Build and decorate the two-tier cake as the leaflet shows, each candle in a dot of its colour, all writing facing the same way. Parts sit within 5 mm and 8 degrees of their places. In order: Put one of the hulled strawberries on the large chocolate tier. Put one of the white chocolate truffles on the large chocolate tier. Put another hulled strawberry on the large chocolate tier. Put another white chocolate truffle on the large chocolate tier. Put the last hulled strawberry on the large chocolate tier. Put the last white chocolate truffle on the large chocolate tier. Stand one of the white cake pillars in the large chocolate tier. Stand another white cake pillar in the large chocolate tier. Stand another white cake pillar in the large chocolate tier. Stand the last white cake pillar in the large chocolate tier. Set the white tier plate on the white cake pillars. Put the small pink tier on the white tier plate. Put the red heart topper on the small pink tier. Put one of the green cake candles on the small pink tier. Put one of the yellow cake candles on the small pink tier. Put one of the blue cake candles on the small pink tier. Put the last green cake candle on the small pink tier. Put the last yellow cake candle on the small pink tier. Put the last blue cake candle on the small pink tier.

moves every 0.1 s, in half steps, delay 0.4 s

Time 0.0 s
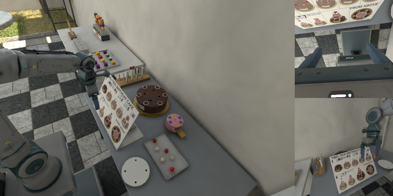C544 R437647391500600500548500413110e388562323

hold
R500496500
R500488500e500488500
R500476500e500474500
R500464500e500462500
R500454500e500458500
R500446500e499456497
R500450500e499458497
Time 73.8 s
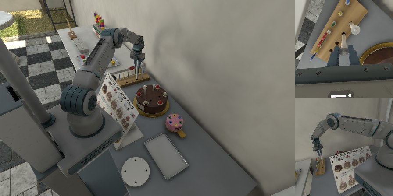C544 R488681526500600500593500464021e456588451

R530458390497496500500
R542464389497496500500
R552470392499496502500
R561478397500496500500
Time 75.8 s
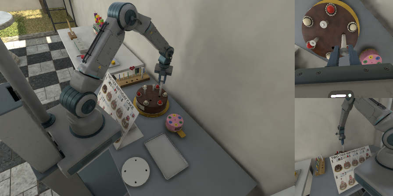C544 R533665457500600500597500474021e476551417

R500528500500502500500
R500536500
R500546500
R498554499
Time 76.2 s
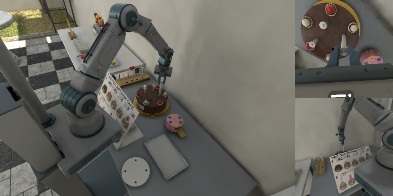C544 R532668458500600500597500474021e477552418

R498556499
R498552499
R498538499
R500522500502500501511
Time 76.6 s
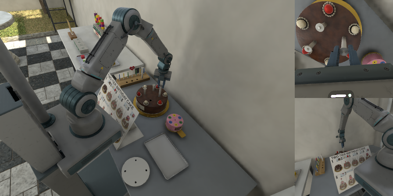C544 R532675458500600500596500473021e479556421

R500510500
hold
hold
R500496500
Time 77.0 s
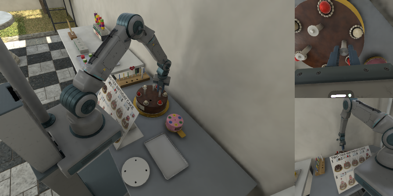C544 R532687457500600500596500473021e483562423

R499480502
R494464510
R481458544501498498500
R467464579504496498500e460496526
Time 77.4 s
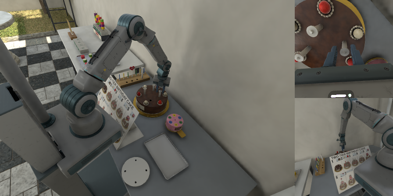C544 R532687457499600500596501473032e484563423

R455476603506496500500
R450484609507496498504
R451488613507496498500
R451492613507496498500
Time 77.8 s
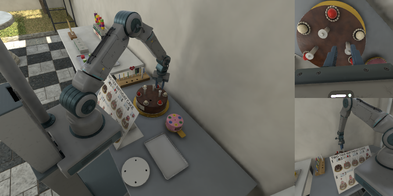C544 R530680464500600501597500474032e480560423

R451496613507494498500
R450498612507494498500
R450500612507496498500
R451502613507496498500
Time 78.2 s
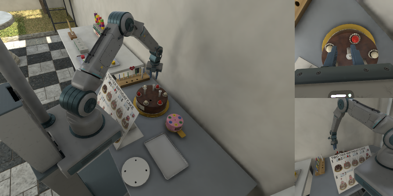C544 R519676488501600506597500477032e472563431

R452504609507496501500
R457506600507496501500
R468510575506498500500
R478512547
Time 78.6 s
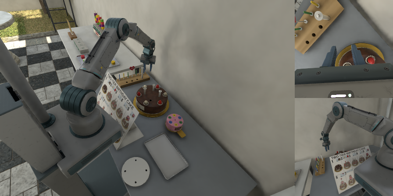C544 R510676510502599510598500481036e466572441

R492508522503500500500
hold
hold
hold
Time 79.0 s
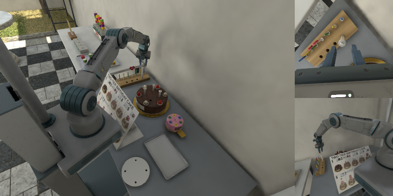C544 R500678530502599514599500483036e463587448

R500516497
R501530496
R501538498
R500538500
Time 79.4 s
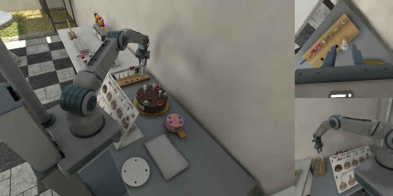C544 R499679533502599515599500483036e462590450

R500530500
R500520500501498498496
R500508500
R498502499500500500496
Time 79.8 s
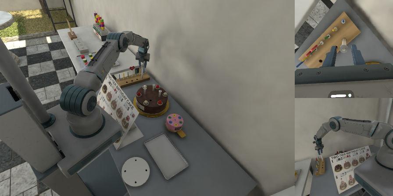C544 R500685533502599515599501483036e463593450

hold
R501500498500500500496
hold
R500498500500500500496
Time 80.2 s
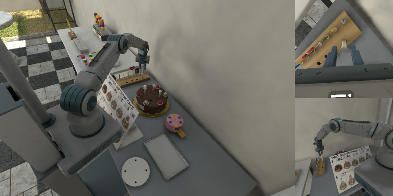C544 R500689533502599515599500484032e463596451

hold
R500500500500500500496
hold
R500496500500500500496
